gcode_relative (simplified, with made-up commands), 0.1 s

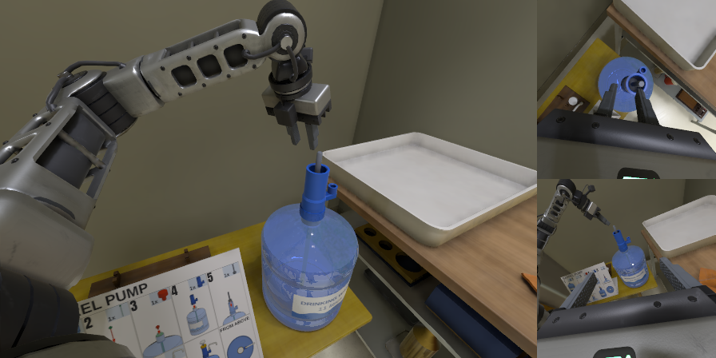R 322 -217 1153, 52 79 -33, 81 -58 -11, 110. L 508 229 1094, 44 -4 -90, -8 -100 1, 33. Base. Head 34 32. Camera 114 50 1266, 70 48 -53, 57 -82 0

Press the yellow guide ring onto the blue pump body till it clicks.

T2 G91 G1 X-13.1 Y18.5 Z-7.2 A-0.1 B-0.2 C3.7 S35.6
